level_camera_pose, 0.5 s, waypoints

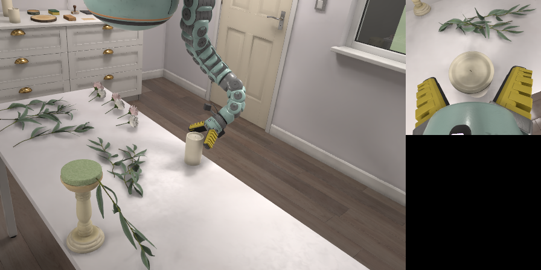R 50 674 1229, -72 58 -38, -47 -1 88, 87. Camera 773, 5 47 88, 99 -11 0
R513669557428558462453499588087

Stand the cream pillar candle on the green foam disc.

R510671556429559462452499588047
